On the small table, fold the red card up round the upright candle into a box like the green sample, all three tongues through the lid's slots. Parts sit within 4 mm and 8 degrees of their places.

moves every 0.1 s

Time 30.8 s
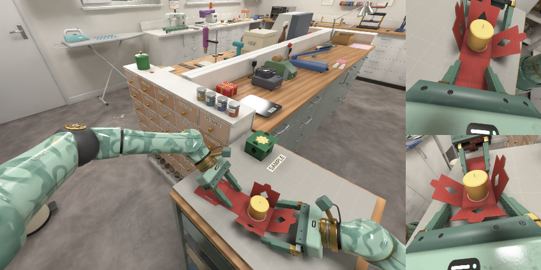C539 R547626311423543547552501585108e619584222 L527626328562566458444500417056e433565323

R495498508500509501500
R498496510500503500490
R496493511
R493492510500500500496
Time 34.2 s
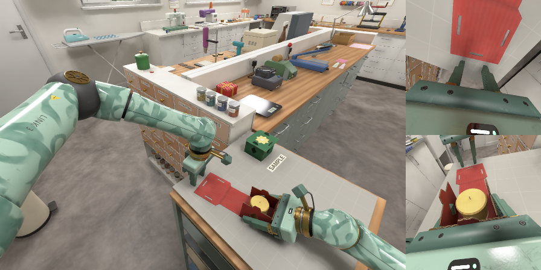C539 R537626320425542551557501582080e614586230 L497628347493600503445499417040e441538327

hold
R499500499
hold
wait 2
L502500497499501499500
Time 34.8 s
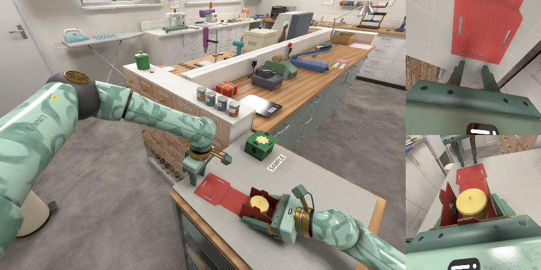C539 R537626320425542551557501582080e614586230 L497628347493600504445499417040e441538327

L504500496
L504501496
L503502497
L504502496
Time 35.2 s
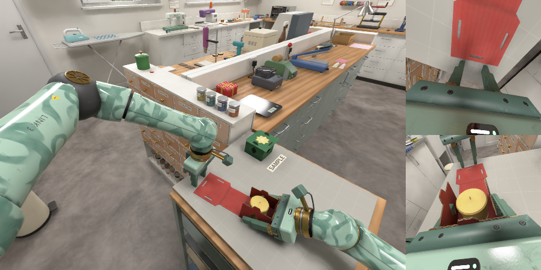C539 R537626320425542551557501582080e614586230 L498628346494600503444499417040e442538327

L505502495
L505502495
L504502496
L503500497
